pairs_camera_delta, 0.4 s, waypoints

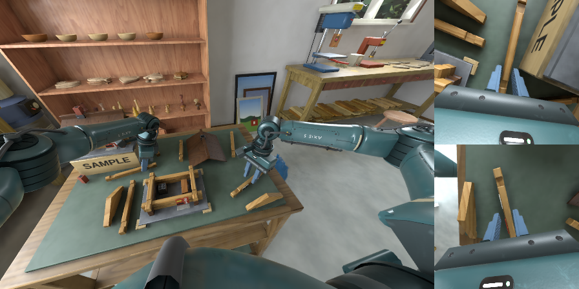R 126 122 545, -14 82 55, -63 -50 59, 27. L -310 92 615, -31 81 49, -42 -58 70, 23. Base. Camera 499, 0 -77 -64

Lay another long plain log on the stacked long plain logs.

L: position x=+0 y=+2 z=+2 rotation rx=+0.1 ry=+0.1 rz=+0.0 | base forward=+0 left=+0 turn_left=+0.0
